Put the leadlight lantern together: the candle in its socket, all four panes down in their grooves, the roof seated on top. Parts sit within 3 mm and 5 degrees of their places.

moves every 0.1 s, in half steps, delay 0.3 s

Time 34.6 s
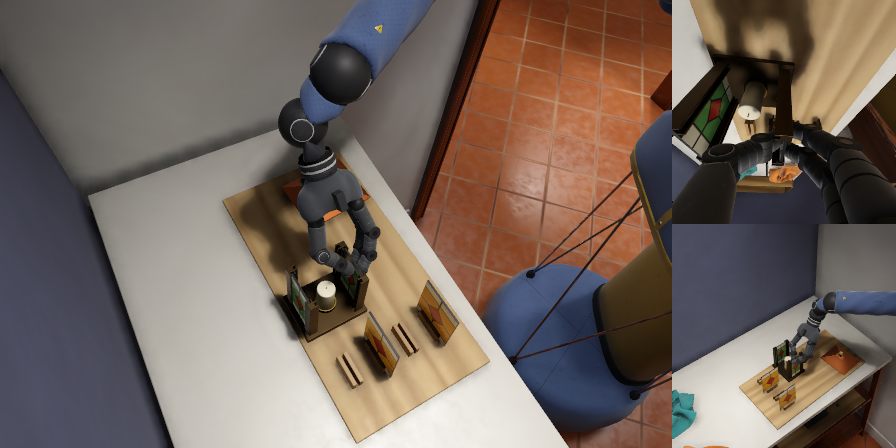C559 R516706356533581452583498555002t500487677i515511678m485510679e571597474

R502442496t500491500
R507428488502500501500
R513422475502502501500
R524442443
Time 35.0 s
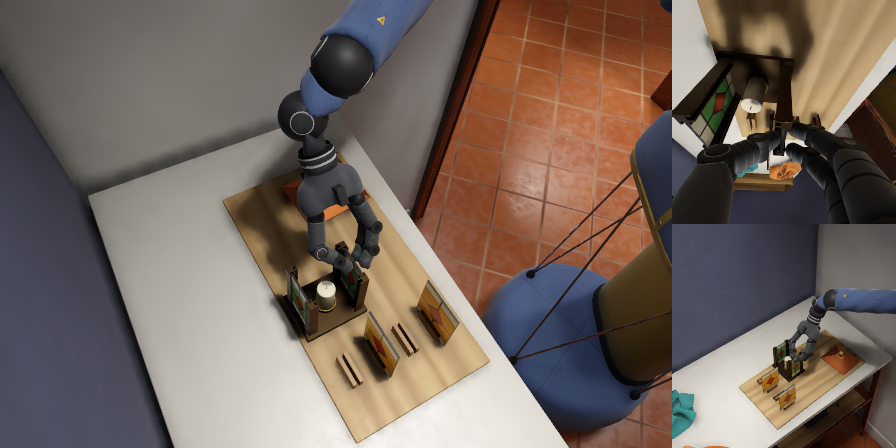C559 R516699356533581452584498555017t500479677i515518678m485518678e573593474

R534472419500504500500i500501500
R538492403501504498500
R538498403500504500500
R538510409502504501500
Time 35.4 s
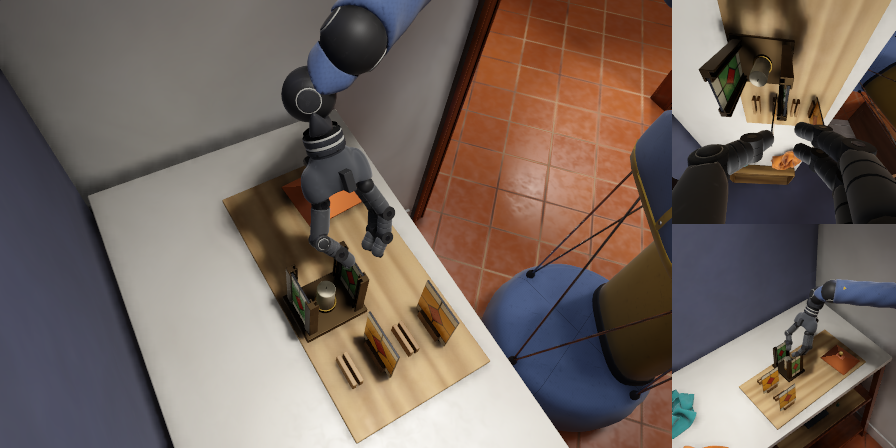C559 R519686348532582452584498554026t500475677i515523678m485524679e575588470

R535526426
R522540453500502500500
R511546479e486530486
R505538493499502502500
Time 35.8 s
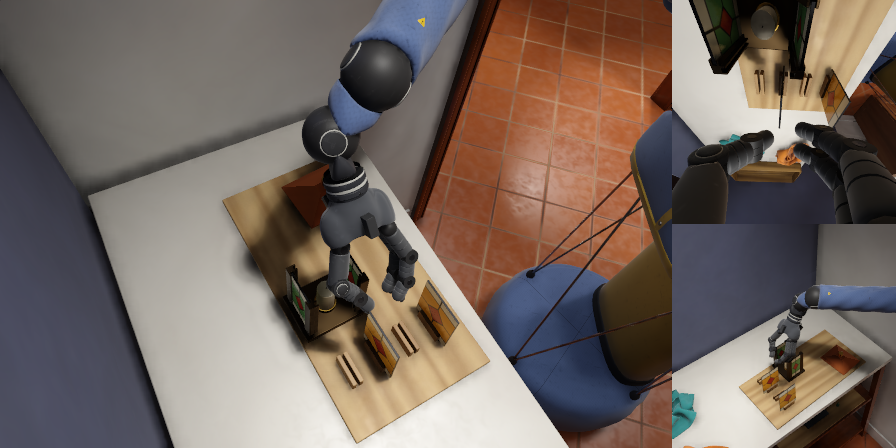C559 R526688329531582452586497551026t500475677i515523678m485524679e573591458

R503526499
R501512498500502500500
hold
hold
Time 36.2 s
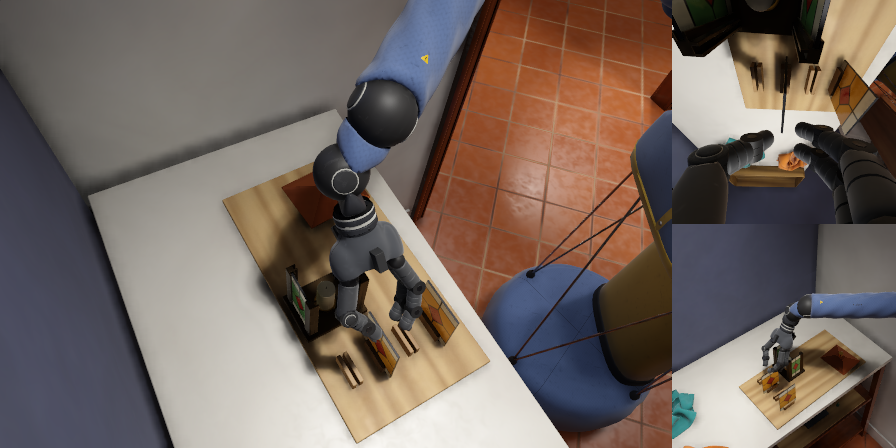C559 R528697324531582452586497551026t500475677i515523678m485524679e571595457

hold
R502508501t500505500i500495500m500494500
R502522501
R502536501t500505500m500494500
R503542499t500505500i500495500m500494499
